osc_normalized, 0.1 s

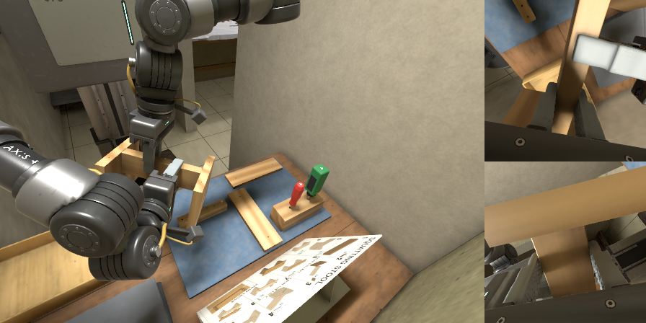R 498 25 344, -73 64 -23, 7 -27 -96, 55. L 453 -10 362, 6 -25 -97, 74 -64 21, 22. Base. Camera 850 -86 723, -56 48 -68, 58 81 9

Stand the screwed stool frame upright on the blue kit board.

[0.000, 0.000, -0.006, -0.010, -0.020, 0.012, -0.54, -0.010, 0.003, 0.001, 0.011, 0.018, -0.011, 1.00, 0.000, 0.000, 0.000]
